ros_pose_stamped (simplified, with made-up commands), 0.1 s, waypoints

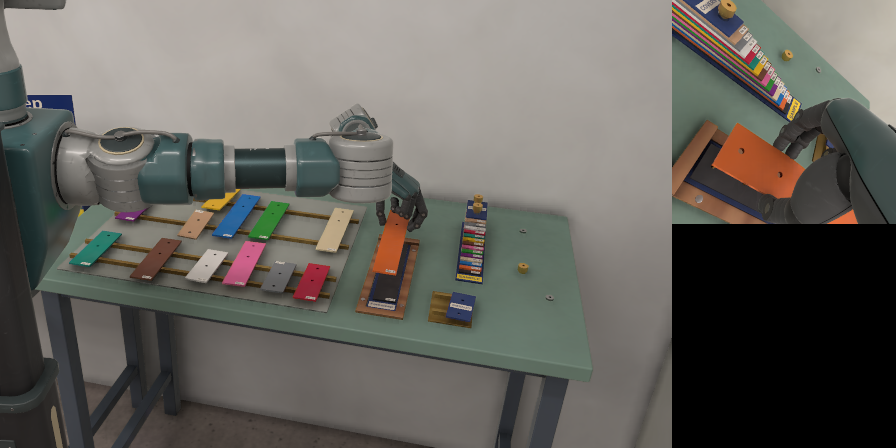R 412 -602 88, -3 1 -100, -20 -98 0, 42, tips 15 17 125, 24 74 125, 6 75 125, -9 41 62, -21 39 56. Base. Camera -862 -474 768, 88 0 -48, 2 -100 4
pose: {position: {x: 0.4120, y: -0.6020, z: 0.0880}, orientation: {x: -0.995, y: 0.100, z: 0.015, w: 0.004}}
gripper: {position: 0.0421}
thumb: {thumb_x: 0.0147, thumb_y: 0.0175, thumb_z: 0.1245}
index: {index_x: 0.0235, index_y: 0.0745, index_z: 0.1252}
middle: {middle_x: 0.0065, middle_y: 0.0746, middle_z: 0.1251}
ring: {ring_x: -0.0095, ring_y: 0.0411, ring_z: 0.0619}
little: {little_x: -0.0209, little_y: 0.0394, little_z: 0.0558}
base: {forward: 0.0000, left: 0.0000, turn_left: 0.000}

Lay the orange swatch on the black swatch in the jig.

pose: {position: {x: 0.4112, y: -0.6042, z: 0.0825}, orientation: {x: -0.995, y: 0.100, z: 0.014, w: 0.002}}
gripper: {position: 0.0274}
thumb: {thumb_x: 0.0149, thumb_y: 0.0222, thumb_z: 0.1236}
index: {index_x: 0.0231, index_y: 0.0724, index_z: 0.1246}
middle: {middle_x: 0.0065, middle_y: 0.0729, middle_z: 0.1246}
ring: {ring_x: -0.0096, ring_y: 0.0404, ring_z: 0.0632}
little: {little_x: -0.0210, little_y: 0.0394, little_z: 0.0561}
base: {forward: -0.0001, left: -0.0009, turn_left: 0.000}
